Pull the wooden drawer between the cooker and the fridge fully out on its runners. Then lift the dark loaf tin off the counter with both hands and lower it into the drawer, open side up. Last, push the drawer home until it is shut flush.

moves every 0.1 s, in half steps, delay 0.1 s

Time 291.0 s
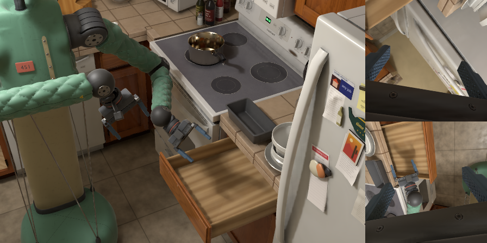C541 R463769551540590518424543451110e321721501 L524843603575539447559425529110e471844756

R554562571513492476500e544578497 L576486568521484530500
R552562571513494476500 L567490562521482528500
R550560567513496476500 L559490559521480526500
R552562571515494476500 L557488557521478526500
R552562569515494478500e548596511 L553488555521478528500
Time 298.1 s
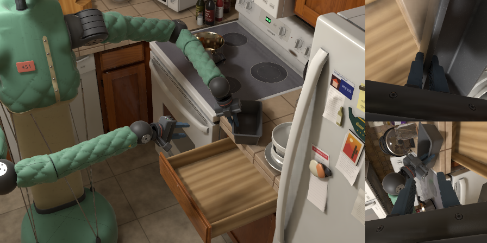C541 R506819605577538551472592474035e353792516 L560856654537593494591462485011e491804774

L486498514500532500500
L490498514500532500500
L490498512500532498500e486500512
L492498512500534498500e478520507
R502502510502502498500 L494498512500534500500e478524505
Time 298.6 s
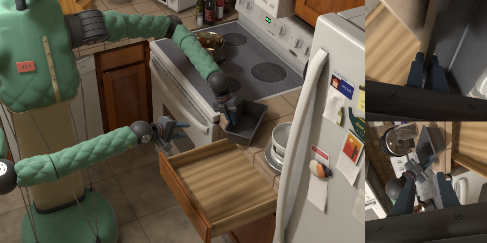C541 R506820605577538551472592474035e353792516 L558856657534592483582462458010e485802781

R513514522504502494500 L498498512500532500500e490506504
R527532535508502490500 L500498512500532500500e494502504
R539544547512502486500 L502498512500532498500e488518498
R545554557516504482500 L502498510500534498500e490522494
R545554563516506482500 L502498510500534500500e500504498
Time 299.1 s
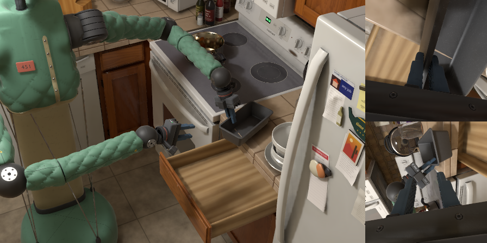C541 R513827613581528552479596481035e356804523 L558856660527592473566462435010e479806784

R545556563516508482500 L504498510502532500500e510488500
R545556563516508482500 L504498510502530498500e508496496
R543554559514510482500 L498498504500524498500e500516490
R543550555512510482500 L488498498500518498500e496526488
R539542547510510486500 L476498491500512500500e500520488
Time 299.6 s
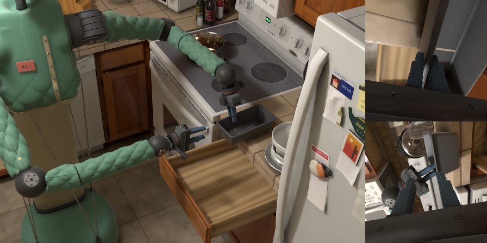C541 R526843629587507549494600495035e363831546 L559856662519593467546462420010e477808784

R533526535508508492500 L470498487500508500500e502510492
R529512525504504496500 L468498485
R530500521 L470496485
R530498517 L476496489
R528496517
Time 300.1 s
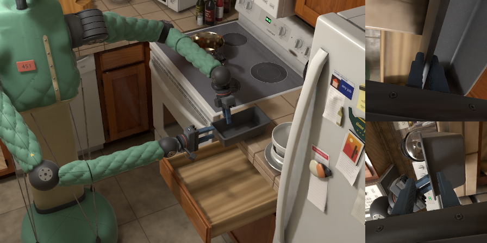C541 R536849637589500545500600500035e370838561 L552856659517593467542463417010e475810784

R518496514
R506496508
hold
hold
R500494506502500498465
hold
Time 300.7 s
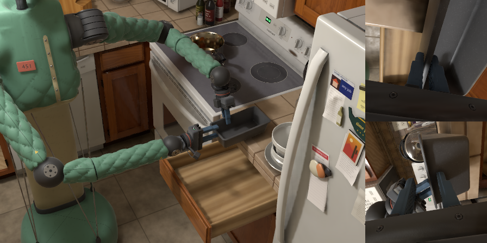C541 R540849638589500545500600499035e375836563 L552856659518593467543462418010e475811784

hold
R500494506500500500500
R500490506
hold
hold
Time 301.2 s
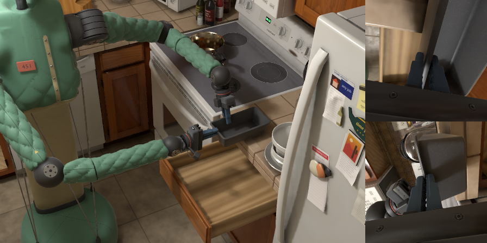C541 R540849638589500545500600500004e375836563 L552856659517593466543462418010e474811784

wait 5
R498486504 L492490498
R494472502 L488478496
R490460500 L486464494
R488452500 L484456494
R490454500 L484458494502504498500
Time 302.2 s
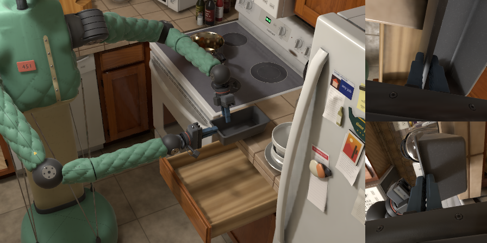C541 R539846637589501545499600500004e373838563 L551852658517593466543462418011e475810784

R492464502 L488466496
R496476504 L492480498
hold
L494494500
hold
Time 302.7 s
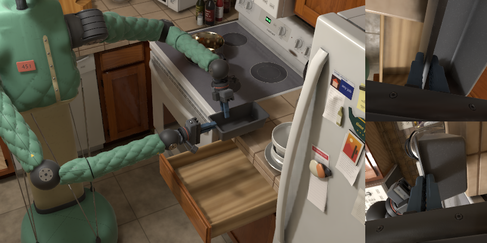C541 R537839637589501545499600500004e371840564 L550846658517593466543462418011e476809784

hold
R486492488 L480496482
R471492471 L465496465
R455492451 L451494445
R447492441 L442494435
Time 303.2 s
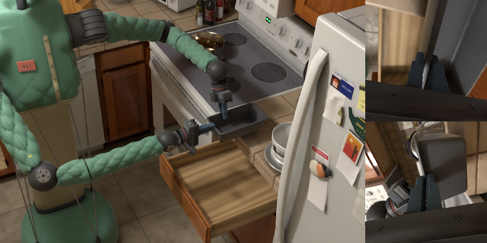C541 R534839633589500545499600500004e368839559 L547846654517593466543462418011e477809783

R438494431 L432494426
R436494427 L430496422
R434496425 L428496420
R436500427498500500500 L428502422498504502500
R451514439494500506500 L440522433494504508500
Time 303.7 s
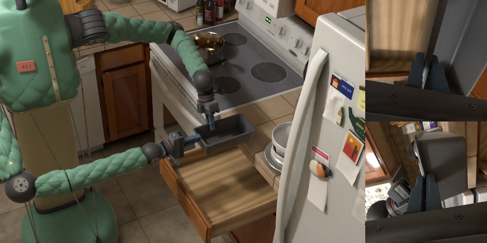C541 R518839614589500545500600500004e353832540 L532847635518593467543463418010e489807774

R465532451490500514500 L453544445490504516500
R492552478488500520500 L477568468488504522500
R514564502487502524500 L498582492487504524500
R528572517485502526500 L510592508485504526500
R532570521485500526500 L514588512487502526500
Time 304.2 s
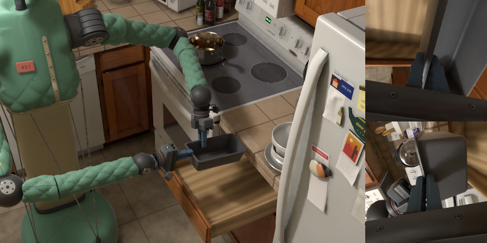C541 R513851604588517545484598492004e348825532 L524861624503591459549463421011e491812769

R532566521487500524500 L514584510487502524500
R530562517489502522500 L514576508488502520500e484542482
R522554515490502516500e555488527 L508564506492502514500
R514538512494500510500e544482517 L504544504494502508500
R506528508e532490515 L498532502
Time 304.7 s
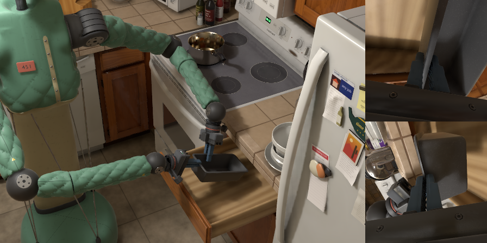C541 R521869607581541541463591481004e359825538 L529884626483584449557466425011e484823767

R502524506e524496513 L496524502500504500500
R500510504e518494510 L494510500500504498500
Re518492508
L494496500
R500496506
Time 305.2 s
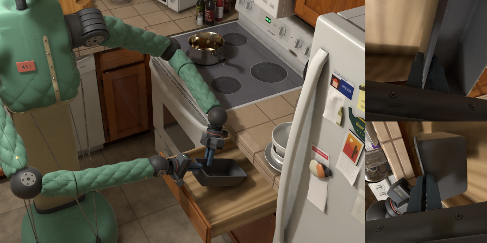C541 R522874608580543541461590480004e362825540 L530890626481583448557467425011e483825766

hold
hold
R500496504500500500526 L494498500
R496494502 L494500500
R482484494
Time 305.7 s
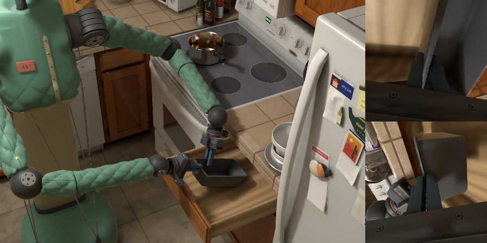C541 R522875608580544541461590480004e362825540 L530890626481583448557467425011e483825766

R462470485
R443446477e457488463 L498494500
R435426471e451478453
R437410471e455470451 L494500498500500496500
R441406473e461462451 L490506496504500490500
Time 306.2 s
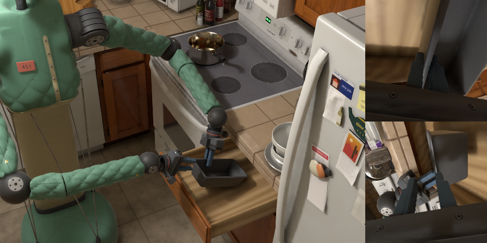C541 R512864603580544540461590480030e351825533 L529890626481584449556467424010e483825766

R439408465e459452447 L484516494508500482500
R435420457e451448445 L480524492511500476500
R429432444e441444443 L476530491513500472500
R424444436e435440443 L476532491515500470500
R420450430e429436444 L480532492515502470500
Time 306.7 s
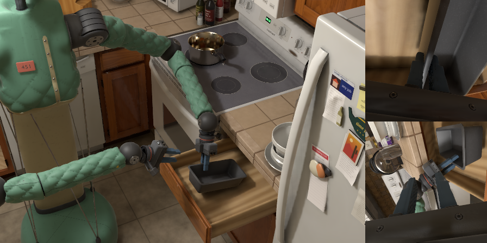C541 R495843592580544540461590480030e335815519 L526896624496590456550464422010e484825765

R420454430e427432448 L484528492511502472500
R422458434e429430454 L488518496508500480500
R422456432e425428458 L490512500506500486500
R422456430e423432464 L496502500
R424456430e423436470 L498498502500500496500
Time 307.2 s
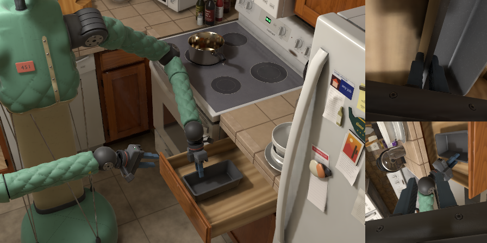C541 R475832573580544540461590480030e313798506 L522904623516593466542463417010e482830762

R422458432e419442476 L498496502
R420456430e414454484
R422456432e416472494
R424458432e416488502
R426458434e420494506
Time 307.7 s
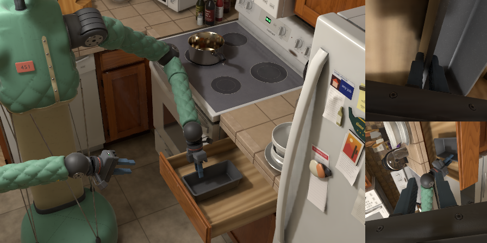C541 R455820554580544540461590480030e288784500 L522904623517593466542462418010e481831762

R433460440
R447470455
R465480473
R482490484
R494496496
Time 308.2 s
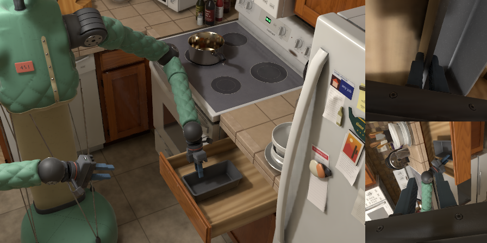C541 R440812540580544541461590480030e270783502 L522904623517593466542462417010e482831762

hold
hold
R496496502500500500540 L498498500500500500530
R496496502500500500540
R496498502500500500540
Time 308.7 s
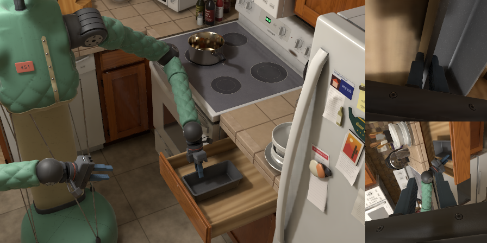C541 R439812539580544541461590480030e269783502 L522904623517593466542462417016e482831762

R498498502500500500540
R498498502500500500540
R498496500500500498534
hold
hold
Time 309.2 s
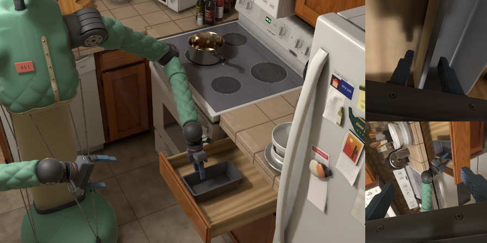C541 R439812539580543541461590480110e269783503 L522905623517593466542462417040e482831762

hold
hold
L498492502
L494472506
L492448510
L488420512502502498500
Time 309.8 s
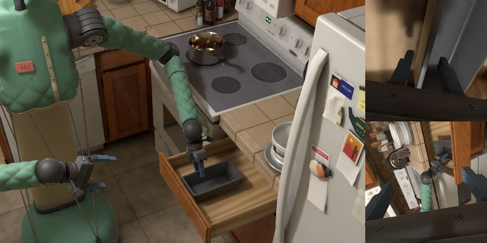C541 R439812539580543541462590480110e269783503 L522901623517593466542462417040e482830763

L486402506504502494500e526464505
L487404476510506486500e545478473
L489416446514508480500e573482436
L484434430515510478500e588480414
R498498500 L478452430515510478500e568502408
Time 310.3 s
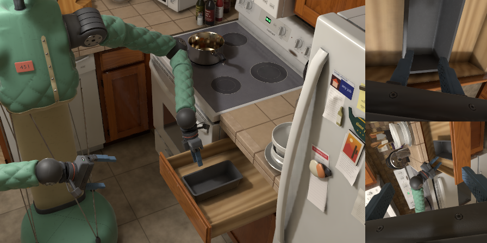C541 R439812539581543541462590480110e269784503 L519879617526592472534464413040e492821760

L466466431517510478500e518564402
L444480429517512476500e477610390
R494494506 L428492424517512474500e479602380
R496496504 L424498422517512474500e489580374
L426504422517512474500e491568372
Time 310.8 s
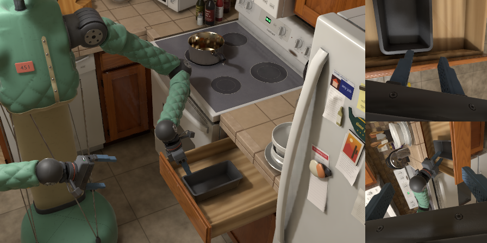C541 R439812539580543541462590480110e269783503 L507873597544588483517473405040e497836735

L428512422519512474500e485562372
L440522429519512472500e483550384
L455538439519514472500e484540400
L475560457519514472500e486528426
L497580470519514472500e489518446
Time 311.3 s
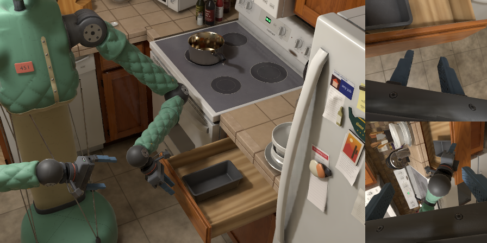C541 R439812539580543541462590480110e270783502 L492881579564576492501489401040e494850705

L514592482519512472500
L524590489517512476500
L522580493514510480500
L518556498510508486500
L510532498506506492500
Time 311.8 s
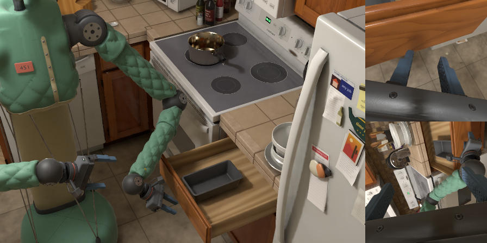C541 R439812539580543541462590480110e269783502 L496903574579561496490506401040e492853696

R496496502 L504512500502502496500
hold
hold
hold
L514496510
L530496517
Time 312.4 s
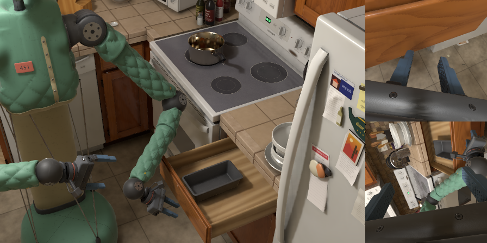C541 R439812539580543541462590480110e269783502 L497907574581558495489508401040e491853695

L541496523
L543496523
L555496529
L567496534
L579496540
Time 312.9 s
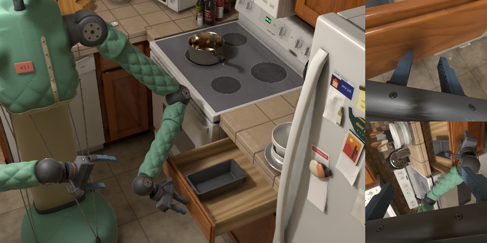C541 R439812539581543541462590480110e269783502 L508907579581559495489508401040e496848701

L589496546
L593496550
L591494548
L589494548
L589494548
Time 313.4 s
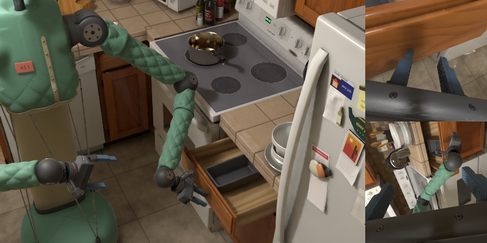C541 R439812539580543541462590480110e269783503 L530907590581559495488508401040e505836712

L591494550
L591494550
L589494548
L591494548
L589494548
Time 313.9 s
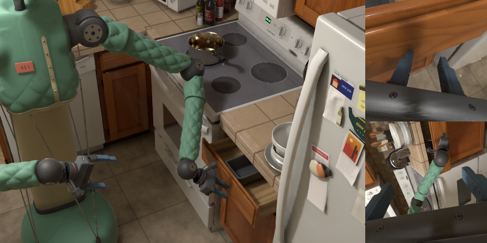C541 R439812539580543541462590480110e269783503 L554907602581559495488508401040e512823721

L583494544
L571494538
L557494531
L541494523
L530494519
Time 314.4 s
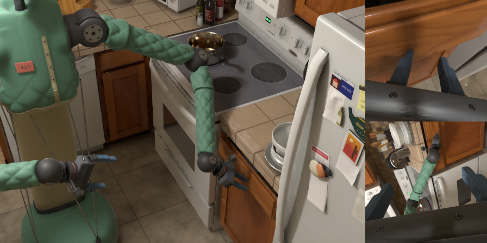C541 R439812539580543541462590480110e269783503 L574907613581559495488508401040e516814726

L524494515
L522494513
L520494512
L516496510
L508496508
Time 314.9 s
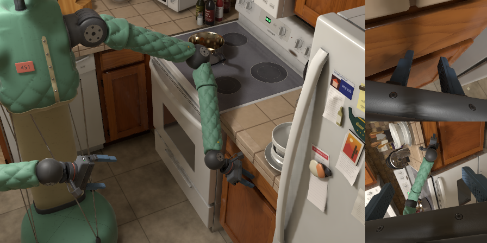C541 R439812539580543541462590480110e269783503 L582906616581559495489508401040e518811728

L502496504
hold
hold
hold
hold
L482496492500500498540
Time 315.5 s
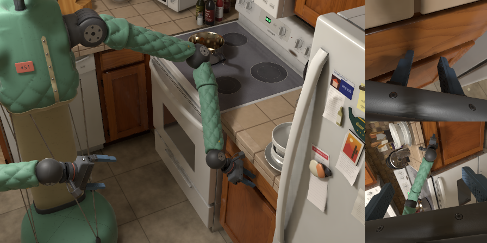C541 R439812539580543541462590480110e269783503 L582906617581559495489508401040e518810728

L462494483500500498540
L433490470500500500540
L417484460500500500540
L411476456500500500540
L411470456500500500530
